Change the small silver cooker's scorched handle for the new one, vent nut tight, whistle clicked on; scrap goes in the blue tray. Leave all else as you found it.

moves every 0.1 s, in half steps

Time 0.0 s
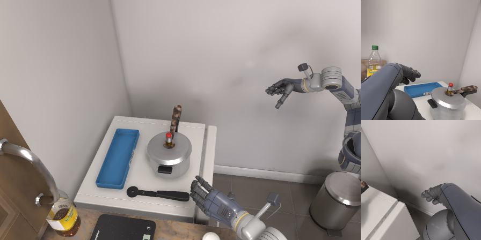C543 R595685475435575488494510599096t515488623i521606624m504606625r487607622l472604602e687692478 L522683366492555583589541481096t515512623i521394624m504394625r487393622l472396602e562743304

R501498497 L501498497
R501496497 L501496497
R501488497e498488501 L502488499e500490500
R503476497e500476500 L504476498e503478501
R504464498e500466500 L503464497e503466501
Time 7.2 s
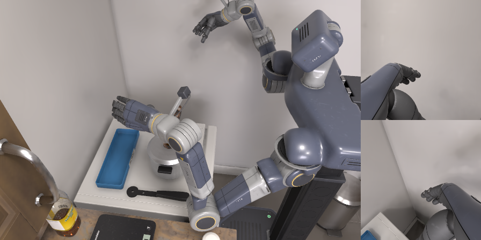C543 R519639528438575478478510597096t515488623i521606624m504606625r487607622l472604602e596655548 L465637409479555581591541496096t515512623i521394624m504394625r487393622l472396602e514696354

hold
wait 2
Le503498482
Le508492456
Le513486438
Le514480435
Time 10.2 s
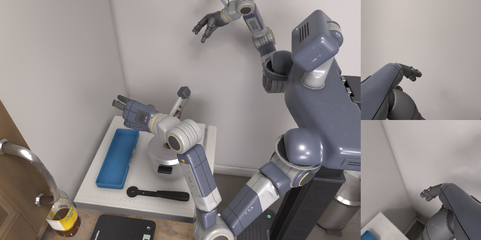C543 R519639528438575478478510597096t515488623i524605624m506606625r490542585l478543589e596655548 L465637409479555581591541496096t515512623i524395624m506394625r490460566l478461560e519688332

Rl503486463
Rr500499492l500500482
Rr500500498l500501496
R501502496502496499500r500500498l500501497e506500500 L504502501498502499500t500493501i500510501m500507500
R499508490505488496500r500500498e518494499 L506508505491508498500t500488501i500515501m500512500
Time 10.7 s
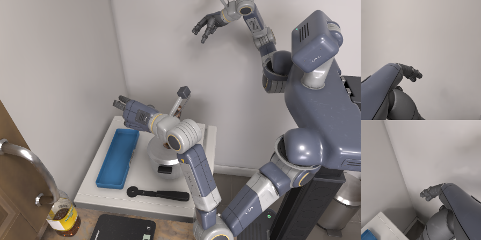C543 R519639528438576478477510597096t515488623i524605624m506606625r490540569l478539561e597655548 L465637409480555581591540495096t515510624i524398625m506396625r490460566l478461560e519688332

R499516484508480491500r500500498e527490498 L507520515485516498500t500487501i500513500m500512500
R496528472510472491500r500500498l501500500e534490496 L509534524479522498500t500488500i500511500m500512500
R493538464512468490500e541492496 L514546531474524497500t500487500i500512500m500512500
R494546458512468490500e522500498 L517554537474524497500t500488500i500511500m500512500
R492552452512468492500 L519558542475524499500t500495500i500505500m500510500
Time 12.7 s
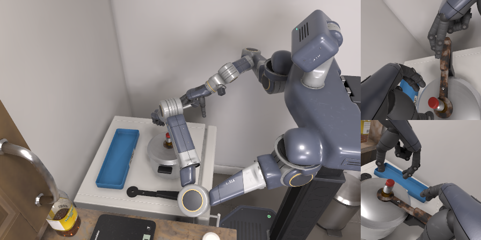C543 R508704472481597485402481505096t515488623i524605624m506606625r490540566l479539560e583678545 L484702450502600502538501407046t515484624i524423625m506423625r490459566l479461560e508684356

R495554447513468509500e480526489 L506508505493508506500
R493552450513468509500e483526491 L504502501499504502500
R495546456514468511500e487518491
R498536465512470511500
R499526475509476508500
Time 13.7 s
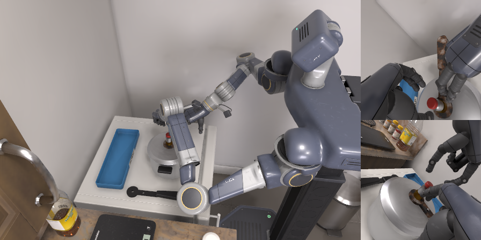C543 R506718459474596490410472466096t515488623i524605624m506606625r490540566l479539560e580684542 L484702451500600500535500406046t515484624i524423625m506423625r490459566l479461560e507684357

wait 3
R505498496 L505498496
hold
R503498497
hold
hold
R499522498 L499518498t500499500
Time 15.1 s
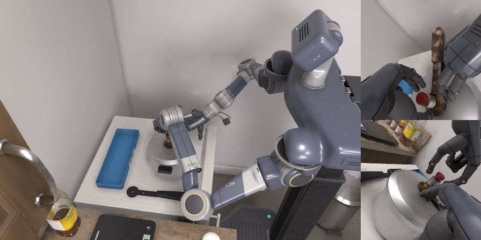C543 R506729458474596490410472466096t515488623i524605624m506607625r490540566l479539560e583692540 L484714450500600500535500406043t515482624i524424625m506424625r490460566l479461560e510691356

R506522500 L501516498i500505500m500505500
R504526501 Lt500495500i500505500m500505500
R502524499m501495502 Lt500496500i500506500m500505500
Rm501492503 Lt500496500i500505500m500505500
Ri500495502m501490503 Lt500496500i500505500m500505500
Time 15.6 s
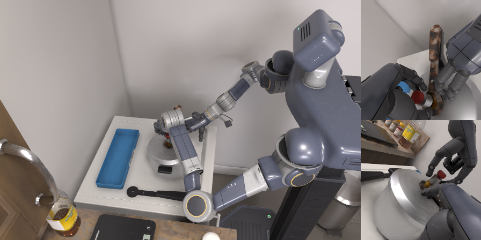C543 R506730458470595489411468467096t515488623i524609623m506613623r490540566l479539560e588695539 L484716450500600500535500406030t515476624i524432626m506431625r490460566l479461560e511692355

Rm501489503 Lt500495500i500506500m500505500
Ri500494502m501488503 L499500498t500495500i500506500m500505500
Rm501487504 Lt500495500i500506500m500505500
Ri500494502m501487504 Lt500499500i500502500m500501500
Rm501486504 Lt501488497i499507498m500505498r500499498l500500499
Ri499494502m501485503 Lt502476491i498512495m499510495r500500497l500500497
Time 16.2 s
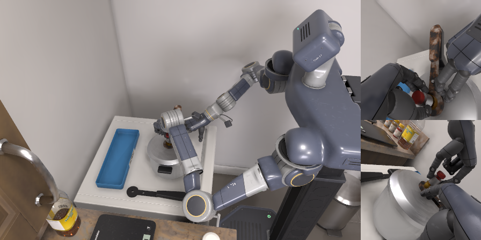C543 R506730458469595489411467467096t515488623i524607624m506611624r490540566l479539560e588695539 L484716451500600500535500406020t515472625i524437626m506437626r490460566l479461560e511692355

Rm501485503 Lt503469487i497517493m499514493r500500497
Rm501484503 Lr500500497l501500497
Ri500494502m501483503 Lt504470488i496517494m500514494r500500497
Lr500500497l501499498
R504524501i500494502m501482503e479484506 L499492498r500500497l500500498
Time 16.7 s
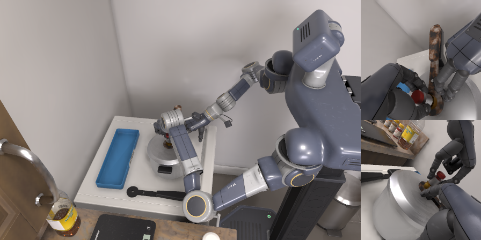C543 R506730458469594489411467467096t515488623i524606624m506610624r490540566l479539560e588695539 L484716450500600500535500406016t515469624i524438626m506438625r490460561l479461555e511692355

R504528501e479486506 L499486498
Rm501481504e480490504 L499482498i497518493m499515493r500499497l500500498
Ri500493502m502480504 L499476498501500502500
Rm501479504 L499476498
Rm502478503 L500486500r499499499l500499499
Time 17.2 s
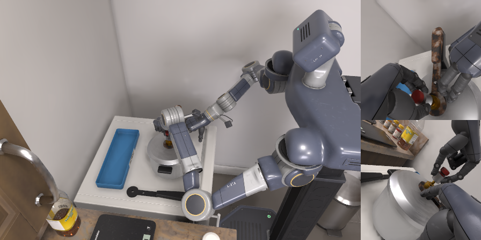C543 R506730458468594489412466467096t515488623i524606624m506610625r490540566l479539560e588695539 L484713450499600500535500406016t515469624i524439626m505438625r491459558l479460552e510690356

Ri500493502
Ri500492502m502477503 L499498498
Ri499491502m501477503 Lr500499499l500499499e497492497
Rm501476503
Ri499490503
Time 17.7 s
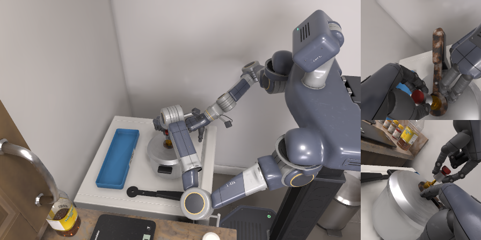C543 R506730458468594489412466467096t515488623i524605624m506609625r490540566l479539560e588695539 L484711450499600500535500406016t515469624i524439626m505438625r490458556l478459551e509689356

Ri499489503m501475502
Ri499488503
Ri499487503m501475502
Rm501475502
R507528502m502475502
Rm502474502 L500500500
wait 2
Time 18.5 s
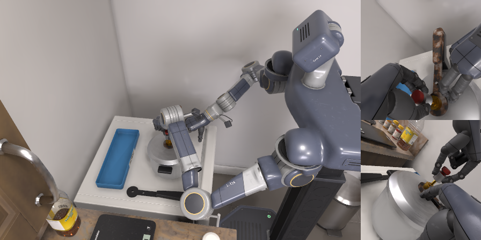C543 R505730458468594488412466467096t515488623i523603625m507607625r490540566l479539560e588695539 L483712450499600500535500406016t515469624i524439626m505438625r490458556l478459551e509689356

Rm501474502 L502498499e496488495
Lt502471488r500499499e490466486
Le486450481
Le488446481
Le491452484
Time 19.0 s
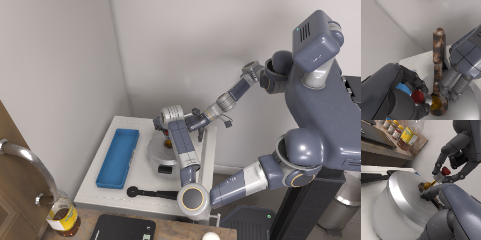C543 R506730458468594488412466467096t515488623i523602625m507606625r490540566l479539560e588695539 L484711450499600500535500406016t515469624i524439626m505438625r490457556l478459551e507679352

hold
Rm500475502
hold
hold
R507512502t500505501i500488502m500484501 L484488488500496500500t503473489m501514493
R506492505t500512501i501486500m499485500 L465480475500492500500t502476491i497515494m501512494
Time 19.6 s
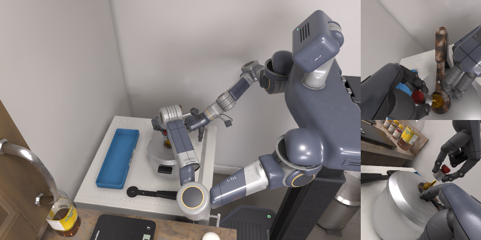C543 R506729458469594489412467467096t515489623i523600626m507604625r490540566l479539560e587694539 L482711449499600500536500407016t515469624i524439626m506438625r490457556l478459551e507676350

R500476513502506485500t500513501m499488500 L442484461500486500500t502479492i497513495m500510495
R494464523495512485500t500513500i500491499m499488500 L426494449500480500500t502480493m499509496e506494477
R485458542488518487500t500512500i500489500m500488500 L420500443500480500500t502481494i498511496e506492477
R477462561484522488500t500512500i500489500m500488500 L422510442500480500500t502482494e507500481
R470468574483526491500t500511500i500495500m500494500 L430532448500482500500t502483495m501508497e507512488
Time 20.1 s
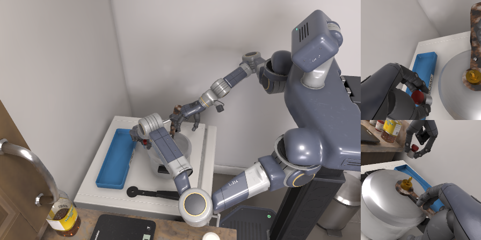C543 R502719470479596483404476484053t515512624i524578625m506581625r490540566l479539560e587684544 L460711435500600500553500415016t515470624i524439626m506438625r490457555l478459551e508675345

R467474579481526493500t500504500i500497500m500495500 L442556459501486502500
R467482579481526493500t500503500i500498500 L462580472501490502500t501483495i498510497
R469488576481526493500t500501500m500498500 L483594484m500507497
R473496569482524495500t500507499i500496499m500497499r500500498l500500498 L496600493498498501500t502483495e512544507
R479504556482522497500t500502500i500499500m500498500r500500499l500500499 L501598498e514542511
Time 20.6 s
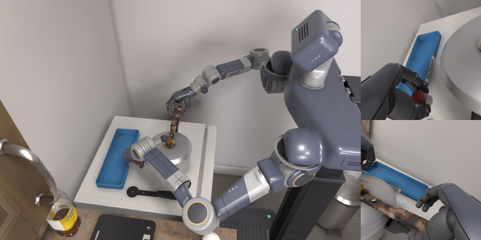C543 R493716490479593471402482512041t515519624i524575625m506576625r490540565l479539559e595680545 L452735429500600499558499419017t515470624i525439626m507438625r490457555l478459551e511685344

R488518537487516498500i500501500m500499500 L502594501e514544512
R494526516494510500500m500501500r500500501l500500501 L502588499e515542514
R499530504t500499500m500501500 L501570498e512532513
R502528499500502500500 L501548498e509522510
R503516497 L504532499e506514507
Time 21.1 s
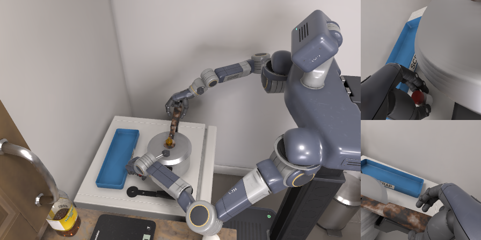C543 R491723494478592468403483519044t515518624i524576625m506576625r490540566l478539559e597685544 L452754429500600499558499419017t515470624i525439626m507438625r490457555l478459551e515695347

R503504497 L504520499t502488497i498507498m500505498e504508505
L501510498t500496499i499503499m500502499
Lt500501500i500499500m500499500
Lt500502500i500498500m500498500
Lt500503500i500497500m500497500
Lt500504500i500496500m500496500
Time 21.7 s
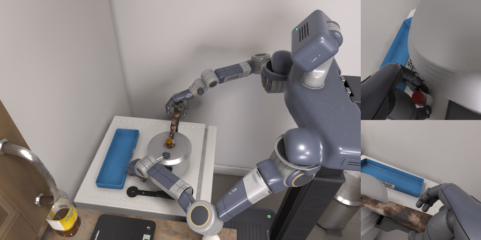C543 R491723494478592468403483519044t515517624i524576625m506576625r490540566l478539559e598685543 L452757429500600499558500419022t515473625i525437626m507436625r490457555l478459551e515696348

Lt500510500i500487500m500488500r500502504l500500503
Lr500501503l500501503
Lt500505500i499492499r500502506l501502506
Lr500501504l500501504
Ll500500503
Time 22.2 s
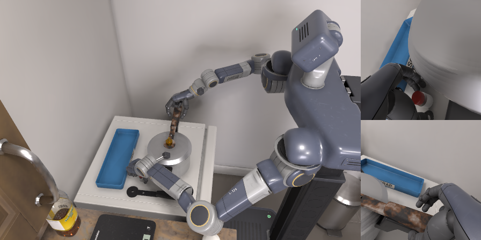C543 R491723494478592468403483519044t515517624i524576625m506576625r490540566l478539559e597685543 L452757429500600499558500419044t515483625i524424625m507424625r490460562l478460556e515696348

Lr500500502l500500502
Lr500500502
Lr500500502
Lr500500502l501500501
Lr500500502
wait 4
L504498499
hold
hold
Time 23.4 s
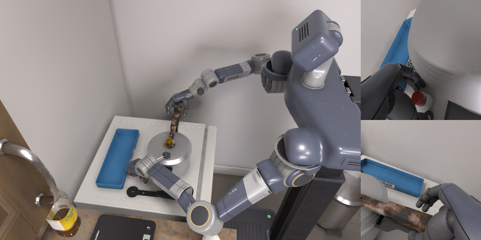C543 R491723494478592468403483519044t515517624i524576625m506576625r490540566l478539559e598685543 L452757429500600499558500419044t515483625i524424625m507424625r490460566l479460559e515696348

hold
L501472498
L501442498
L501418498e486464488
L504404499e483454486
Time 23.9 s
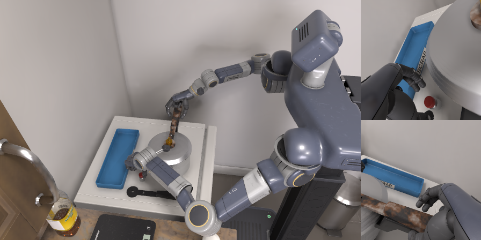C543 R491723494478592468403483519044t515517624i524576625m506576625r490540566l478539559e598685543 L452743429500600499558500419044t515483625i524424625m507423625r490460566l479460559e514692345

L504396499e484452488
Rt500504500i500496500m500496500 L504396501e484452494
Rt500505500m500495500 L510398505502498499500e484452496
Rt500505500i500496500m500495500 L522404512e485454500
Rt500504500i500496500m500495500 L543420525500494500500e487460506
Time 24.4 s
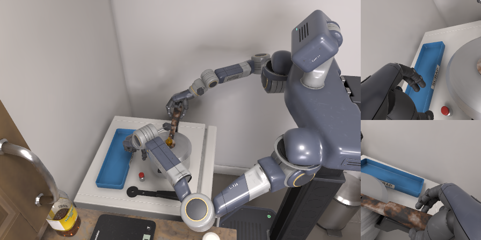C543 R491723494478592468403483519035t515522624i524572625m506571625r490540566l478539559e598685543 L456716432499600500559500420044t515483625i524424625m507423625r490460566l479460559e510678343

Rt500504500i500496500m500495500 L564440539500490500500e488466510
Rt500499500i500496500m500495500 L578468550500488500500
Ri500496500m500500499 L583490554500486500500
Ri500496500m500501500 L580500551500486500500
Rt500502500i500501500m500499500 L575502547499488498500
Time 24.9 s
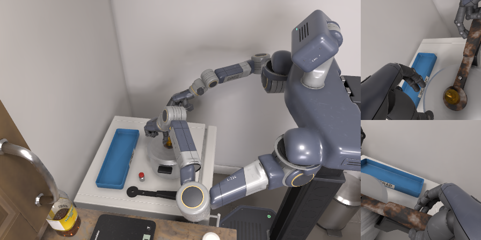C543 R491723494478592468403483519032t515521624i524567625m506569625r490540566l478539559e597685543 L475710444499600500568501427044t515483625i524424625m507423625r490460566l479460559e507673348

Rt500508499i499498499m500496499r500500499l501500499 L558502535499492498500
Rt501513498i499495499m500493498r500500497l501500497 L540502521500494500500e494494521
Rt501515497i499493499m500492498 L520500511
Rr500500497l501500497
Rt501515496i499493498m499492497r500500497
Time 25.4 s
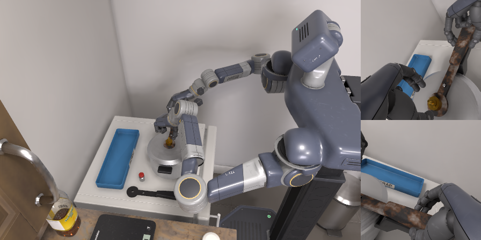C543 R491723494478592468403483519028t515523625i523567625m507567625r490540563l479539556e597685543 L484710450499600499571500430044t515483625i524424625m507423625r490460566l479460559e505672354

Rr500500497l500500498
Rr500500497l500500498 L503502497502502499500t500498500i500502500m500502500
L503516497502512499500t501494499m500503499
Rr500501497l500501498 L501530498500520500500t500499500m500502500
L501534498500518500500
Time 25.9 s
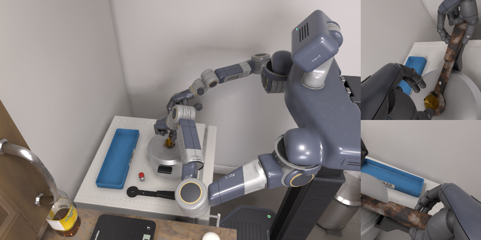C543 R491723494478592468403483519028t515523624i523566625m506567625r490540559l479539553e597685543 L484714450500600500565500424038t515479624i524425625m507426625r490460566l479460559e506675352

L501534498502512499500
Rt500515497r500501499l500501499 L501530498
L503524497
L503514497500500500500
Rr499501499l500501499
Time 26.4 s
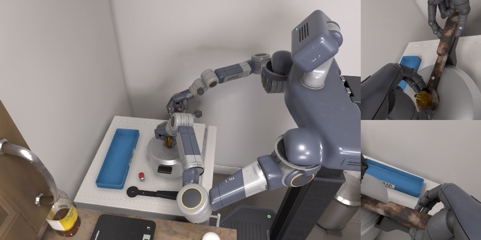C543 R491723494478592468403483519028t515523624i523566625m506567625r490541557l478541552e597685543 L484722450500600501561500421040t515481625i524425625m507426625r490460566l479460559e508680351

hold
Lt500496500i500503500m500504500
Rr500502499 Lt500495500i500504500m500505500
Lt500495500i500504500m500505500
L502500499t500495500i500504500m500505500
Lt500495500i500504500m500505500
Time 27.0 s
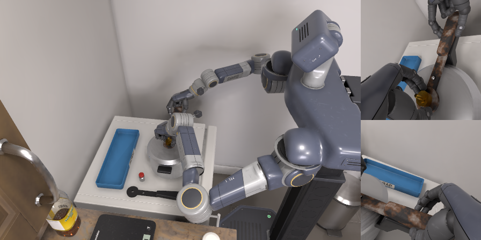C543 R491723494478592468403483519028t515523624i523566625m506567625r490543556l478542551e597685543 L484722450500600501561500421029t515475625i524430625m507432625r490460566l479460559e508680351

L501500498t500495500i500504500m500505500
Lt500495500i500504501m499500500
Lt500500499i500504500
Lt500498499i500501500m500502499
Lt500491498i499504499m500507498r500500499
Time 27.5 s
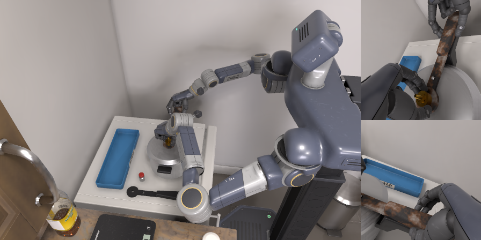C543 R491723494478592468403483519028t515524624i523567625m506567625r490543556l478542551e597685543 L484722450500600501561500421025t515473625i524434626m506432626r490460566l479460559e508680351

Lt501483496i499507498m500510497r500500497l500500498
Lt501478494i499510497m500511496
Lr500500497l501500497
Lm500512496r500500497
Lr500500497l501500498
